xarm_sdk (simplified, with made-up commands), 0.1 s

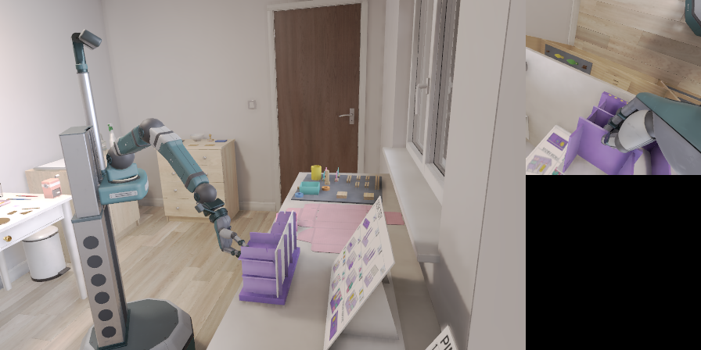R 447 -701 136, 57 -81 -15, -17 6 -98, 1, tips 16 38 125, 21 54 126, 4 52 126. Base. Camera 237 -1709 669, 26 93 -28, 96 -28 -5
arm.set_servo_cartesian([447.2, -700.9, 135.8, -98.5, -6.1, -144.2])
arm.set_gripper_position(5)
arm.move_thumb(15.6, 37.5, 124.9)
arm.move_index(21.4, 53.8, 125.7)
arm.move_middle(4.3, 52.3, 125.9)
base.move(0.0, 0.0, 0.0)

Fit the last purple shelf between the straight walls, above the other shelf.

arm.set_servo_cartesian([454.9, -704.8, 135.8, -97.6, -6.0, -143.9])
arm.set_gripper_position(0)
arm.move_thumb(15.7, 42.6, 123.6)
arm.move_index(21.1, 50.9, 124.9)
arm.move_middle(4.5, 50.1, 124.8)
